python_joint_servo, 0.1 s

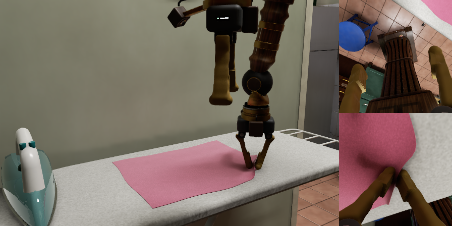R joints 131 17 -11 116 -9 -11 75, 382 -359 894, 0 0 -100, -100 -6 0, 3. L joints 119 1 77 83 120 83 -104, 425 -63 1130, 0 0 -100, 0 -100 0, 100. Torso joints 447. Camera 373 422 1209, 28 -93 -23, -96 -28 -2
right.servo_j([2.279, 0.292, -0.195, 2.029, -0.152, -0.200, 1.316])
right.gripper.move(0.003)
left.servo_j([2.081, 0.024, 1.342, 1.441, 2.093, 1.448, -1.816])
left.gripper.move(0.100)
torso.move(0.447)

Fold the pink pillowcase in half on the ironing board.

right.servo_j([2.275, 0.332, -0.168, 2.023, -0.380, -0.208, 1.527])
right.gripper.move(0.005)
left.servo_j([2.080, 0.022, 1.342, 1.436, 2.093, 1.449, -1.818])
